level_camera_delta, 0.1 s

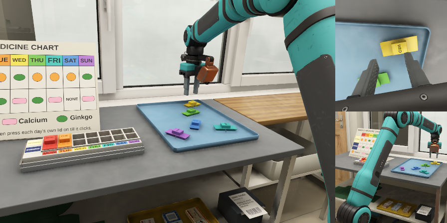R 113 259 990, -1 100 0, 78 1 62, 44. Camera 331, 2 34 94, 100 -5 0

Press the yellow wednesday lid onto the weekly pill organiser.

R512520516500503499500
